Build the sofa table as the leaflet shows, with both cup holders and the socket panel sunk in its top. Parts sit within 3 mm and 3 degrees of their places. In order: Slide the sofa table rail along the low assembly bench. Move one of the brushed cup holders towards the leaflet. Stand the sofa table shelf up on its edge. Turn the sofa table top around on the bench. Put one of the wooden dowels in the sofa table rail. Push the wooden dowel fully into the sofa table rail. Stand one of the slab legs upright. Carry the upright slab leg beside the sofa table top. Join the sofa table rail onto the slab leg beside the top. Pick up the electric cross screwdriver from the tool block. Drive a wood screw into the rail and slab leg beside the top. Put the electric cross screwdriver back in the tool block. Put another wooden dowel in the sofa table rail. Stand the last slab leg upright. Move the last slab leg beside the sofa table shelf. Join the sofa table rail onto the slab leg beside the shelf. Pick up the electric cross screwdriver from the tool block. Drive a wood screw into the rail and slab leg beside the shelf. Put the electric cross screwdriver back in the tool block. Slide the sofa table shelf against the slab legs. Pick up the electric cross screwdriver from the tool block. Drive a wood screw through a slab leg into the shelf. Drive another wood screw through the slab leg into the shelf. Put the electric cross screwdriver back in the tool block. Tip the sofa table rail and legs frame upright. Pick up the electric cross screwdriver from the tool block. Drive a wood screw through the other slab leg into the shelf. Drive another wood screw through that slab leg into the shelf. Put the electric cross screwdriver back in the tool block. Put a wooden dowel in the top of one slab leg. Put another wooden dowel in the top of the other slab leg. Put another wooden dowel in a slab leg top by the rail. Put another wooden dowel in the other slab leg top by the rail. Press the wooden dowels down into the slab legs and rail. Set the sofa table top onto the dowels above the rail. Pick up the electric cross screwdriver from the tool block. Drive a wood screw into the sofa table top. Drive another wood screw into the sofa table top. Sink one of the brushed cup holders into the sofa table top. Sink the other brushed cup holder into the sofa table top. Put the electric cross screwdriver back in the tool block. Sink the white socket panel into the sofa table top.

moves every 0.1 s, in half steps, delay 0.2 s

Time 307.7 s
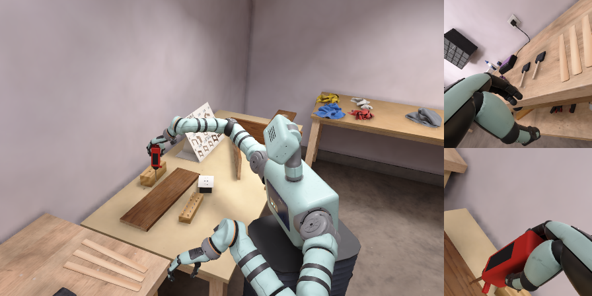C528 R421688587487599498402488518036t504517603i518565606m506566605e515663617 L474690409475597493593526527048t513491604i518431605m504430605e554677366

R465516589499518497500
R463514589501518498500
R464514585501518498500
R466514579501516498500
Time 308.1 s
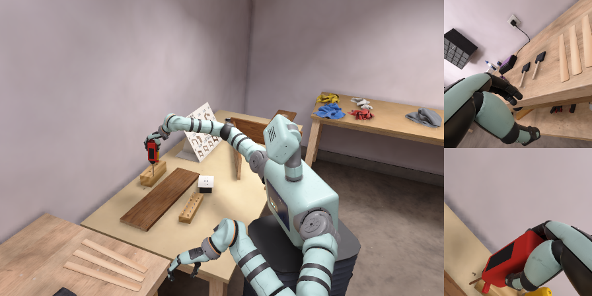C528 R413693608490599499405490531036t504517603i518565606m506566605e511669616 L473690410475597492593526527048t513491604i518431605m504430605e554677366

R470512568501514498500
R476508553503510499500
R484502535502508501500
R490498518502506501500
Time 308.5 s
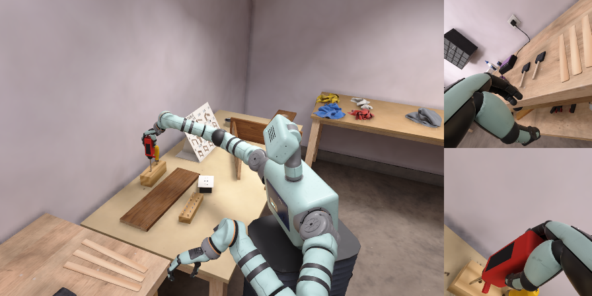C528 R405698627492600499410493543036t504517603i518565606m506566605e501674609 L473689410475597492593526527048t513491604i518431605m504430605e554677366

R496496505
hold
hold
Ri500497500
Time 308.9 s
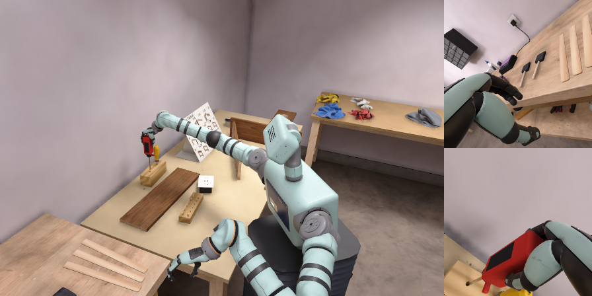C528 R402699634493600500412493546036t504517603i518565606m506566605e496673604 L473690410475597492593526527048t513491604i518431605m504430605e554677366

hold
R504492493
R505490491
hold
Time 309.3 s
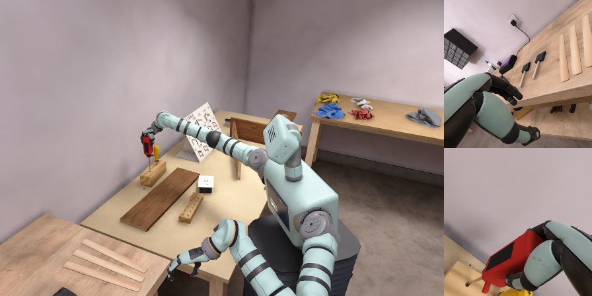C528 R402699633492600500412493546036t504517603i518565606m506567605e496673604 L473690410475597492593526527048t513491604i518431605m504430605e554677366

R506492496
hold
hold
R504498499
